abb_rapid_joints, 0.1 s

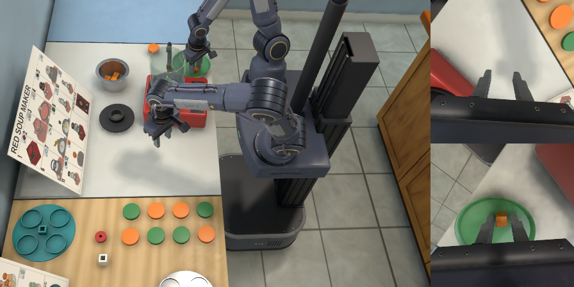R joints -16 21 -25 130 -23 30 56, 331 -249 885, 0 0 -100, 70 71 0, 29. L joints -4 24 9 97 -25 66 -21, 461 180 1013, 0 0 -100, 71 71 0, 38. Torso joints 520. Base. Camera 442 945 2168, -11 -54 -83, -99 6 9
T_ROB_R: MoveAbsJ [-15.6,21.0,-25.4,129.8,-22.5,30.2,56.1], vmax, fine, tool0;
T_ROB_R: g_MoveTo 29.5;
T_ROB_L: MoveAbsJ [-4.3,24.3,8.7,96.7,-25.5,65.9,-20.8], vmax, fine, tool0;
T_ROB_L: g_MoveTo 38.4;
Set_torso [519.9];
Set_base [0.0,0.0,0.0];

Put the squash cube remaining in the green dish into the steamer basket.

T_ROB_R: g_MoveTo 1.5;
